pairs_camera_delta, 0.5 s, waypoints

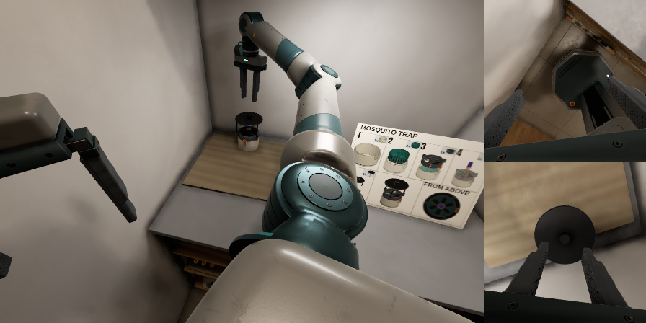R 31 -286 822, 0 74 67, -75 -44 49, 52. L -221 94 237, 0 74 67, 86 -34 38, 128. Base. Head -64 42. Camera 620, 0 -74 -67

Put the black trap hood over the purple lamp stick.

R: position x=+0 y=-2 z=-2 rotation rx=+0.0 ry=+0.1 rz=-0.1 | L: position x=+0 y=+0 z=+0 | base forward=+0 left=+0 turn_left=+0.0
